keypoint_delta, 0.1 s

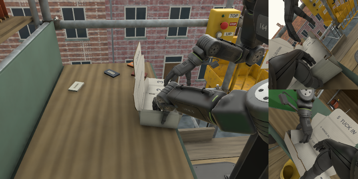R 193 435 676, -7 100 -2, -96 -7 -27, 81, tips 13 -11 103, 18 89 104, 3 89 105, -10 90 102, -24 87 87. L 120 503 572, -8 99 7, -6 6 -100, 46, tips 11 -4 104, 18 -61 106, 3 -64 105, -10 -58 102, -23 -59 92. Base. Camera 559, 1 56 83, 100 -1 0

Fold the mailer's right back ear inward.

R497515501505499500504503500t500500500i500500500m500500500l500501500 L500502501502498514500500484t502494500i500501500m500500500r500501500l500499500 B500500500
